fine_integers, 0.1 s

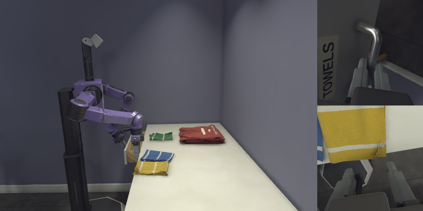R 310 -404 922, -1 0 -100, -26 -97 0, 50. L 284 247 702, 55 -15 -82, -80 21 -57, 12. Base. Camera 171 -1565 1456, 23 95 -21, 97 -24 -3
31024,-40409,92238,31133,-4114,-90,5040,28427,24738,70221,-16421,21413,-6699,1179,0,0,0

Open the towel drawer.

30942,-40347,92300,31127,-4114,-72,5040,27543,24951,70035,-16505,21595,-6395,40,5,0,-4
